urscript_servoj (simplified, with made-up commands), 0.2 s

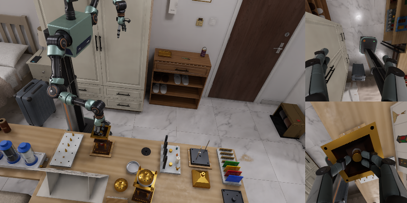R joints 10 39 82 38 -94 95, 458 -485 212, 0 -1 -100, -17 -99 1, 24, tips 0 -21 145, 12 20 146, -12 20 146. L joints 14 125 138 -55 76 -51, 314 326 581, 0 0 -100, 0 -100 0, 126, tips 0 75 145, 12 -74 147, -12 -74 147. Torso joints 943. Base. Camera 938 -1327 1377, -12 73 -67, 97 24 9
right: servoj([0.1717, 0.6753, 1.4347, 0.6599, -1.6339, 1.6527])
right: rq_move(206)
right: set_thumb([0.000, -0.021, 0.145])
right: set_index([0.012, 0.020, 0.146])
right: set_middle([-0.012, 0.020, 0.146])
left: servoj([0.2422, 2.1834, 2.4020, -0.9625, 1.3183, -0.8964])
left: rq_move(0)
left: set_thumb([0.000, 0.075, 0.145])
left: set_index([0.012, -0.074, 0.147])
left: set_middle([-0.012, -0.074, 0.147])
set_torso([0.943])
set_base([0.000, 0.000, 0.0000])

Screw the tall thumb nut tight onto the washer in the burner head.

right: servoj([0.1675, 0.6799, 1.4377, 0.6658, -1.6309, 1.1667])
right: rq_move(205)
left: servoj([0.2422, 2.1844, 2.4020, -0.9619, 1.3177, -0.8968])
